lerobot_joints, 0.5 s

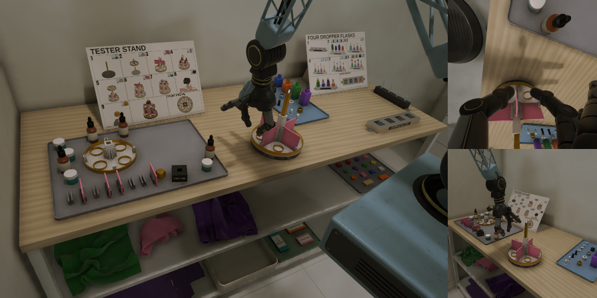R joints -11 36 -15 120 -1 18 -5, 641 -61 134, 11 -16 -98, 99 8 9, 30, tips 0 -28 176, 30 124 157, 0 26 178, -30 123 159. Torso joints 584. Camera 40 601 684, 60 -53 -60, -60 -79 10
{"j1.pos": -10.6, "j2.pos": 36.0, "j3.pos": -14.9, "j4.pos": 120.5, "j5.pos": -0.5, "j6.pos": 18.2, "j7.pos": -4.5, "grip.pos": 20, "thumb_x.pos": 0.0, "thumb_y.pos": -27.6, "thumb_z.pos": 176.0, "index_x.pos": 30.3, "index_y.pos": 124.4, "index_z.pos": 157.1, "middle_x.pos": 0.0, "middle_y.pos": 26.0, "middle_z.pos": 178.4, "ring_x.pos": -30.3, "ring_y.pos": 123.1, "ring_z.pos": 158.5, "t1.pos": 583.6}

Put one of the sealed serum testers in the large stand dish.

{"j1.pos": -23.2, "j2.pos": 39.5, "j3.pos": -16.9, "j4.pos": 110.1, "j5.pos": 0.1, "j6.pos": 29.7, "j7.pos": 5.4, "grip.pos": 21, "thumb_x.pos": 0.0, "thumb_y.pos": -27.8, "thumb_z.pos": 175.9, "index_x.pos": 30.3, "index_y.pos": 124.0, "index_z.pos": 157.4, "middle_x.pos": 0.0, "middle_y.pos": 25.7, "middle_z.pos": 178.4, "ring_x.pos": -30.3, "ring_y.pos": 124.3, "ring_z.pos": 156.5, "t1.pos": 583.6}
